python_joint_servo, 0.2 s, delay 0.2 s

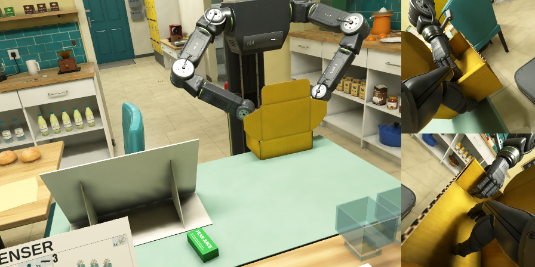R joints 44 47 -93 98 -119 23 154, 390 -110 14, 11 -1 -99, 21 98 1, 69, tips 13 -2 104, 17 80 105, 4 80 105, -11 80 102, -23 81 89. L joints 80 19 -141 93 7 -1 64, 379 27 25, 0 0 -100, -5 100 0, 29, tips 13 -21 104, 18 -62 105, 3 -63 105, -10 -64 102, -23 -62 92. Torso joints 804. Base. Camera 1531 -678 636, -90 21 -39, 28 95 -11
right.servo_j([0.776, 0.814, -1.627, 1.706, -2.075, 0.410, 2.690])
right.gripper.move(0.069)
right.move_thumb(0.013, -0.002, 0.104)
right.move_index(0.017, 0.080, 0.105)
right.move_middle(0.004, 0.080, 0.105)
right.move_ring(-0.011, 0.080, 0.102)
right.move_little(-0.023, 0.081, 0.089)
left.servo_j([1.393, 0.331, -2.467, 1.628, 0.118, -0.025, 1.124])
left.gripper.move(0.029)
left.move_thumb(0.013, -0.021, 0.104)
left.move_index(0.018, -0.062, 0.105)
left.move_middle(0.003, -0.063, 0.105)
left.move_ring(-0.010, -0.064, 0.102)
left.move_little(-0.023, -0.062, 0.092)
torso.move(0.804)
base.move(0.000, 0.000, 0.000)

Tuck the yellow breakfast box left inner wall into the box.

right.servo_j([0.772, 0.803, -1.643, 1.674, -2.047, 0.383, 2.656])
right.gripper.move(0.066)
right.move_thumb(0.013, 0.001, 0.105)
right.move_index(0.018, 0.079, 0.105)
right.move_ring(-0.011, 0.079, 0.103)
left.servo_j([1.402, 0.347, -2.472, 1.640, 0.116, -0.020, 1.120])
left.gripper.move(0.010)
left.move_thumb(0.013, -0.034, 0.101)
left.move_index(0.017, -0.053, 0.104)
left.move_middle(0.004, -0.054, 0.103)
left.move_little(-0.023, -0.060, 0.092)
torso.move(0.803)
